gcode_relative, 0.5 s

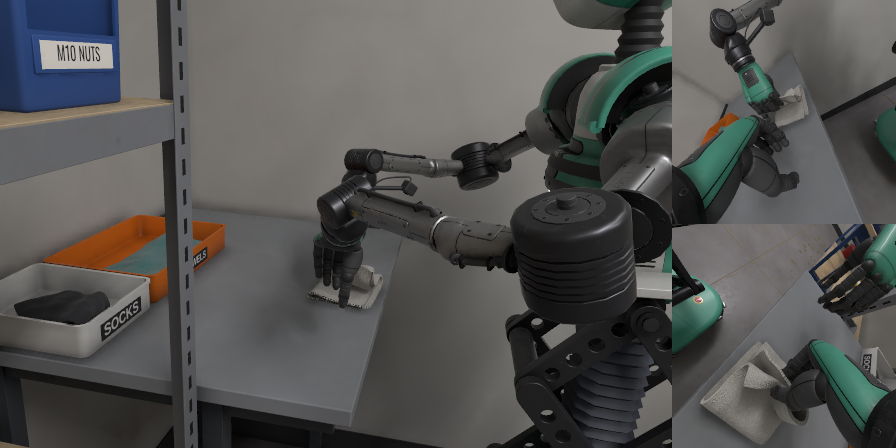R 467 -72 61, 17 -25 -95, -4 96 -26, 1, tips 18 32 126, 20 50 125, 4 47 125, -12 47 121, -28 90 109. L 432 123 101, 6 -8 -99, -22 97 -10, 41, tips 15 -19 125, 21 -75 125, 4 -75 126, -13 -75 122, -28 -77 109. Base. Camera 279 942 470, 20 -94 -29, -97 -22 5

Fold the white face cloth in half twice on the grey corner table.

T1 G91 G1 X0.1 Y13.3 Z-9.4 A-10.2 B-0.2 C0.4 S0.0
T2 G91 G1 X0.3 Y11.9 Z-0.4 A0.0 B0.0 C0.0 S40.9
